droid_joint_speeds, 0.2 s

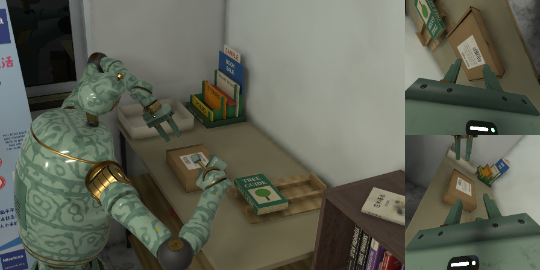R joints 59 76 -36 127 -58 41 -111, 491 -165 984, 31 92 -23, 64 -2 77, 48. L joints 147 49 -110 134 -107 64 -69, 483 105 966, 43 -38 -82, -50 66 -57, 50. Torso joints 158. Base. Camera -211 -1496 1877, 41 79 -46, 89 -45 2

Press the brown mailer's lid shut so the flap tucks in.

[0.05, 0.01, 0.00, 0.00, -0.03, 0.03, 0.07, 0.56, 0.10, 0.06, -0.07, 0.01, 0.09, -0.03, -0.08, 0.55, 0.000, 0.000, 0.000, 0.00]
